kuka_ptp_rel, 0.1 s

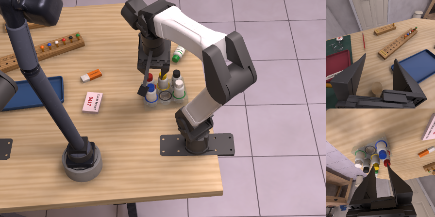R joints 38 -27 127 64 103 41, 214 -191 109, 35 -1 -94, 7 100 1, 33. L joints -65 -43 164 41 26 95, 266 337 119, 87 -25 -42, -37 -90 -23, 75. Camera -780 -229 1201, 63 1 -78, -1 -100 -2

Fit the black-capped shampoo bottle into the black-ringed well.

R: PTP_REL {A1 -3.91, A2 -0.09, A3 0.00, A4 -0.35, A5 -1.04, A6 -3.52}
